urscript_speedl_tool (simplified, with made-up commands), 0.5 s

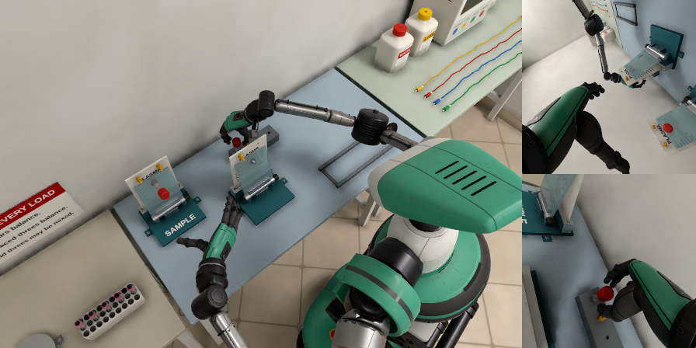R -117 1092 815, -1 100 0, -98 -1 22, 40, tips 15 19 125, 24 73 125, 6 74 125, -10 40 66, -21 39 60. L -161 874 410, -60 25 76, -78 -1 -62, 96, tips 15 27 114, 21 -121 115, 4 -122 115, -13 -122 112, -28 -117 92. Base. Camera 1201, -2 85 53, 100 3 0

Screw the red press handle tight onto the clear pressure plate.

right: speedl(in_tool([-0.001, -0.001, 0.005, 0.00, 0.00, 0.00]), a=5)
right: rq_move(200)
right: set_thumb([0.000, 0.016, 0.000])
right: set_index([0.000, -0.016, 0.000])
right: set_middle([0.000, -0.016, 0.000])
right: set_ring([0.000, 0.000, 0.000])
right: set_little([0.000, 0.000, 0.000])
left: speedl(in_tool([0.000, 0.000, 0.000, 0.00, 0.00, 0.00]), a=5)
left: rq_move(0)
left: set_thumb([0.000, 0.000, 0.000])
left: set_index([0.000, 0.000, 0.000])
left: set_middle([0.000, 0.000, 0.000])
left: set_ring([0.000, 0.000, 0.000])
left: set_little([0.000, 0.000, 0.000])
set_base([0.000, 0.000, 0.000])
